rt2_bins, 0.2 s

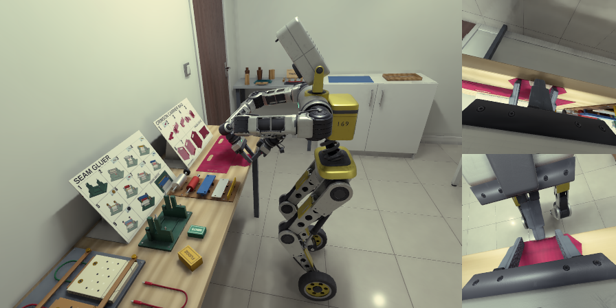R 347 -51 17, -61 5 -79, 7 100 0, 64. L 330 -47 13, 64 -4 -76, 7 100 0, 0. Base. Camera 194 1159 707, 19 -86 -48, -98 -17 -7

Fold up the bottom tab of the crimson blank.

0 128 128 128 128 128 128 107 132 128 131 128 128 128 255 128 128 128
